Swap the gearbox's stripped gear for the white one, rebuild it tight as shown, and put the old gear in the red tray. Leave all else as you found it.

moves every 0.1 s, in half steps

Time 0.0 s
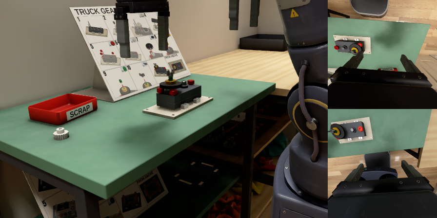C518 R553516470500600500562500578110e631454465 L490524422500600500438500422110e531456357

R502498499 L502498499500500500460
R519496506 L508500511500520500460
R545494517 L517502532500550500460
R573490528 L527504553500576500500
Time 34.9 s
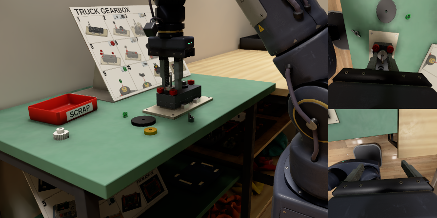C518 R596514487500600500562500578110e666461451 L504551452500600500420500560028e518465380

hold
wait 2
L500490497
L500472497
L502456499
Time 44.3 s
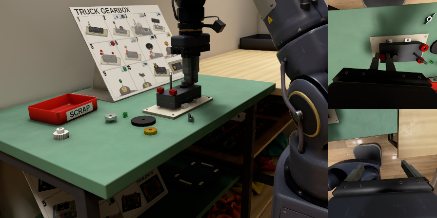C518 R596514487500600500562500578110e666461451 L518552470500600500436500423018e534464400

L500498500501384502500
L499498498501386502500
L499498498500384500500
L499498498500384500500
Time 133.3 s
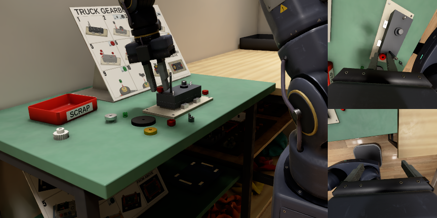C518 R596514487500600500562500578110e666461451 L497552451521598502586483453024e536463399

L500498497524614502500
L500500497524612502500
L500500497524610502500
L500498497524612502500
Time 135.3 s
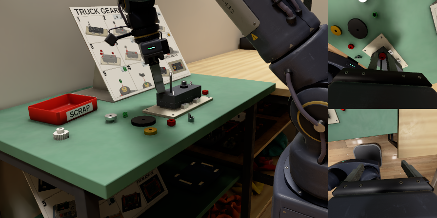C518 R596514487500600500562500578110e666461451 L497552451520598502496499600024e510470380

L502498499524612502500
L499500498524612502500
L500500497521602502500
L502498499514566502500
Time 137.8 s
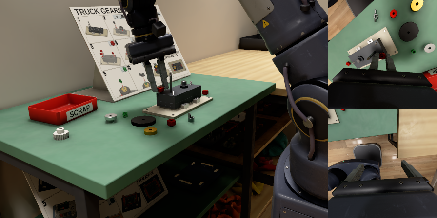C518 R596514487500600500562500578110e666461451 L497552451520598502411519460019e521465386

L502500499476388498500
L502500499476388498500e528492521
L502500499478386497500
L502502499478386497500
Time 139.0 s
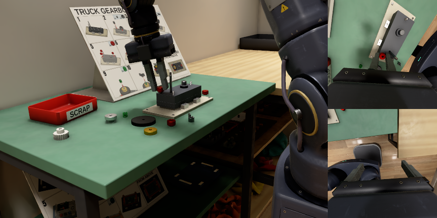C518 R596514487500600500562500578110e666461451 L497551450520598502596481479019e537463399

L502500499486434498500
hold
L502502499499496498500
hold
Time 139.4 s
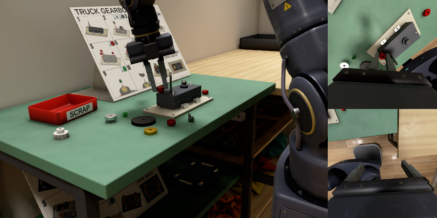C518 R596514487500600500562500578110e666461451 L497551450520598502597480510019e539463401

hold
L500498497500500500500
hold
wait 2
L502500499502504499510
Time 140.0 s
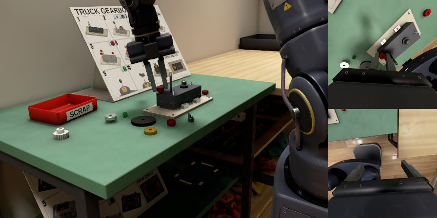C518 R596514487500600500562500578110e666461451 L497551450520598502598480510019e539463401

L502502499503510498505
L500502500506520498500
L500502500507534500500
L502500499513564500500
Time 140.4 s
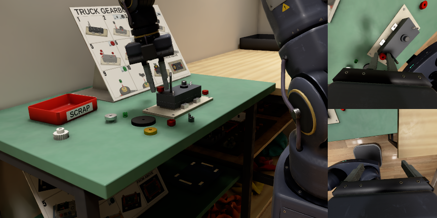C518 R596514487500600500562500578110e666461451 L497552451520598502598480495024e538463401

L503498498520594500500
L500498497524610499500
L501498494524612502500
L500498497524612502500
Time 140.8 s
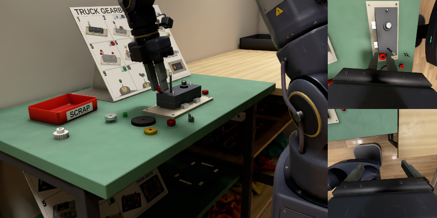C518 R596514487500600500562500578110e666461451 L497552451521598502560489421024e532463395

L502498499524614502500
L499498498524612502500
L500498497524610502500
L500500497524612502500
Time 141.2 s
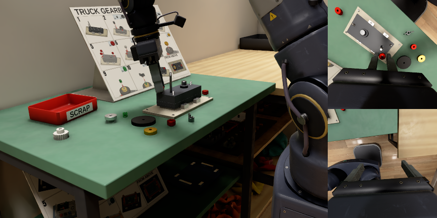C518 R596514487500600500562500578110e666461451 L497552450521598502484505401024e526463391

L502500499524612502500
L502498499524614502500
L500498497524614502500
L500498497524610502500
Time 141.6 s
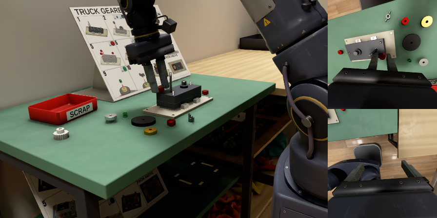C518 R596514487500600500562500578110e666461451 L497552451521598502417518447024e521465387

L500498497524612502500
L502500499524612502500
L500500500524612502500
L502500499524612502500
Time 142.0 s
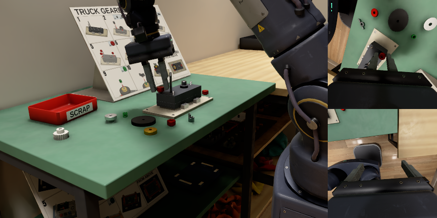C518 R596514487500600500562500578110e666461451 L497552451521598502406520527024e516467383

L500498497524614502500
L500498497524612502500
L500498500524610502500e484508489
L502500499525614504500
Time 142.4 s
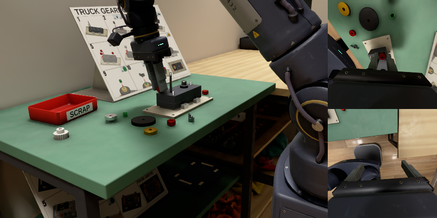C518 R596514487500600500562500578110e666461451 L497552451521598502456508590024e512469381

L502500499525612504500
L500500497524612502500
L500498497524612502500
L502498499524612502500
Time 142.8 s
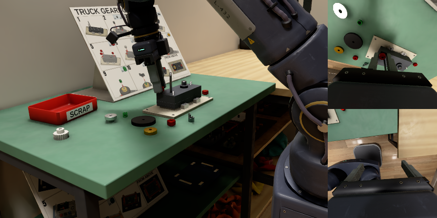C518 R596514487500600500562500578110e666461451 L497552451521598502536490593024e507472378

L502498499521602502500
L502500499514566502500
L500498497506526501500
hold
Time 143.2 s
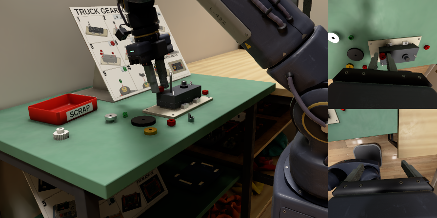C518 R596514487500600500562500578110e666461451 L497552450521598502569484570024e504474376

L502498499
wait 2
L502500499500496500490
L502500499500492500500
L502498499497482500500
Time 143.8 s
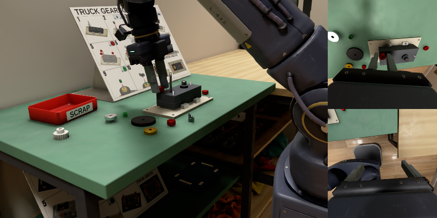C518 R596514487500600500562500578110e666461451 L497552451521598502567484573024e505474376

L500498497493468500500
L499498498484434499500
L500498500479404498500
L500498500478388497500
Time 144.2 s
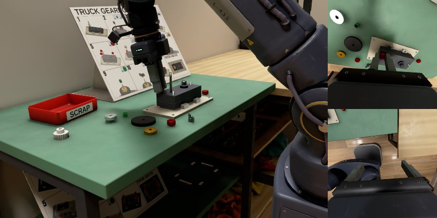C518 R596514487500600500562500578110e666461451 L497552451521598501529493595018e507472378

L500498500476384498494
L502498499476384498500
L500498497474384499500
L500498497474384499500
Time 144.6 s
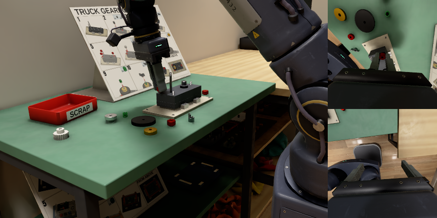C518 R596514486500600500562500578110e666461451 L497552451520598503448508585018e512469380

L500498497473384497500
L500500497474386495500
L500500497474384495500
L502500499474382495500
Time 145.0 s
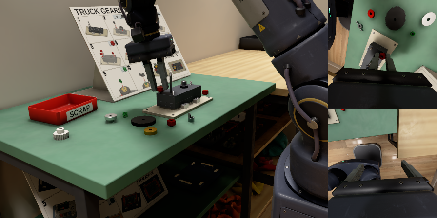C518 R596514487500600500562500578110e666461451 L497551451520598502403519514019e517466383

L502500499475386496500
L502500499475386496500
L502500499476384495500
L502500499478386497500
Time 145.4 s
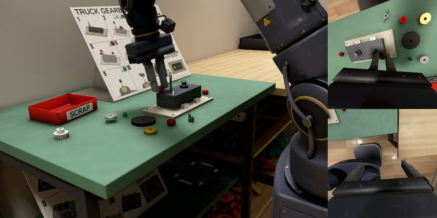C518 R596514487500600500562500578110e666461451 L497551451521598501426516435019e522465387

L502500499476384498500
L503500498476388498500
L503500498477386499500
L502498499479386505500e541490522
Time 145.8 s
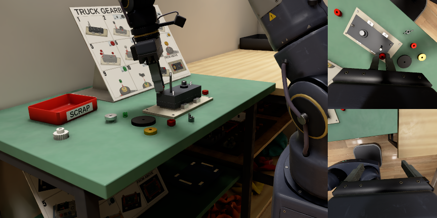C518 R596514487500600500562500578110e666461451 L497551451520598502501502400018e527463391

L502496499480386513500
L502496499485388524500
L502494499489396528500
L500494497494432522500
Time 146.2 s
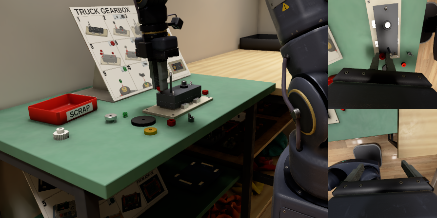C518 R596514487500600500562500578110e666461451 L497551451504600501573498432018e539460395

hold
hold
hold
L502488499
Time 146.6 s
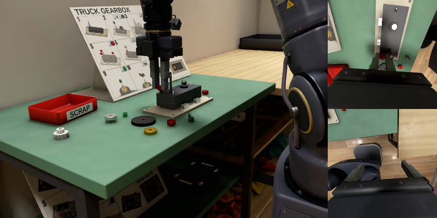C518 R596514487500600500562500578110e666461451 L497551451500600500580500440018e542459395

L499478498
L486476498
L470486500
L447506502
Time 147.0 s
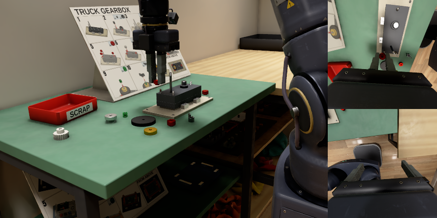C518 R596514487500600500562500578110e666461451 L494547451500600500580500440018e541460395

L428526504
L424546502
L434556502
L458554501
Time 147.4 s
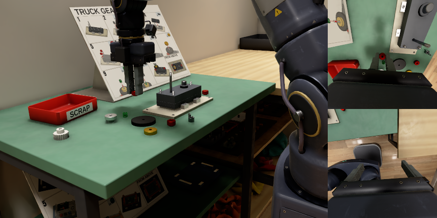C518 R596514487500600500562500578110e666461451 L479556452501600500580499440018e531467402

L480548500
L493536498
L498522497
L500508497
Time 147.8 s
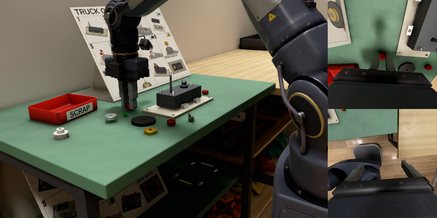C518 R596514487500600500562500578110e666461451 L476564452500600500580500440018e528470405

L502502499
hold
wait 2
L502498499500500500510
L500498497500500500506
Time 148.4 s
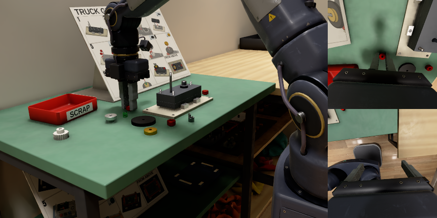C518 R596514487500600500562500578110e666461451 L476564452500600500580500440018e528470405

hold
hold
hold
hold
L500498500
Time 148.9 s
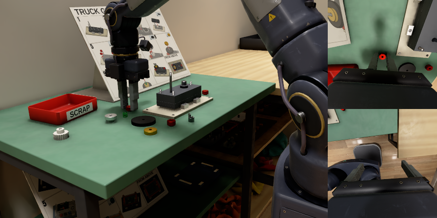C518 R596514487500600500562500578110e666461451 L476564452500600500580500440024e528470405

L500488500
L502476499500506500500
L509460498500544500500
L517450500500586500500
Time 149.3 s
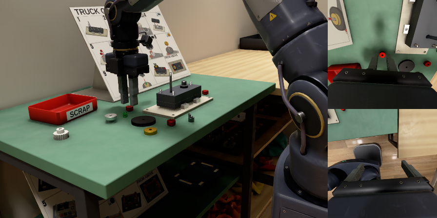C518 R596514487500600500562500578110e666461451 L477560452500600500572500430024e528469403

L526450501500606500500
L534454502500608500500
L540456503500608500500
L542458503500610500500
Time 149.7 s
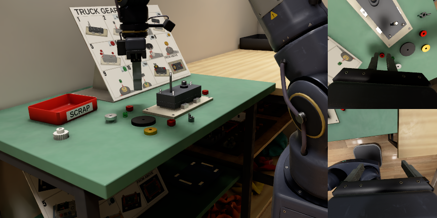C518 R596514487500600500562500578110e666461451 L483550453500600500501500400024e528464395

L546464501500610500500
L547468503500610500500
L550474503499608498500
L554480505499610498500
